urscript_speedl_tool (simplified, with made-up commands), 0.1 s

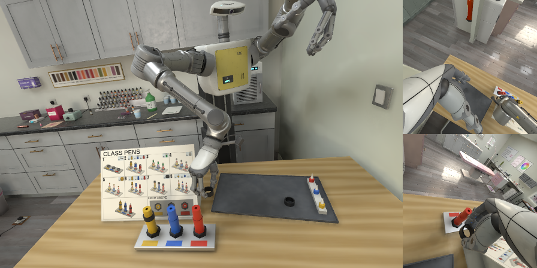R -35 452 552, 0 100 0, -72 0 -69, 29, tips 14 25 134, 26 71 135, 6 70 135, -11 46 61. L 251 7 603, -67 73 13, -52 -59 62, 104, tips 9 10 133, 25 -112 135, 6 -113 135, -11 -113 131. Base. Camera 593, -5 40 91, 99 12 0

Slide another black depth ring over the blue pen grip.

right: speedl(in_tool([-0.078, 0.211, -0.081, 0.00, 0.00, 0.00]), a=5)
right: rq_move(221)
right: set_thumb([0.000, 0.000, 0.000])
right: set_index([0.000, 0.000, 0.000])
right: set_middle([0.000, 0.000, 0.000])
right: set_ring([0.000, 0.000, 0.000])
left: speedl(in_tool([0.000, 0.000, 0.000, 0.00, 0.00, 0.00]), a=5)
left: rq_move(0)
left: set_thumb([0.000, 0.000, 0.000])
left: set_index([0.000, 0.000, 0.000])
left: set_middle([0.000, 0.000, 0.000])
left: set_ring([0.000, 0.000, 0.000])
set_base([0.000, 0.000, 0.00])
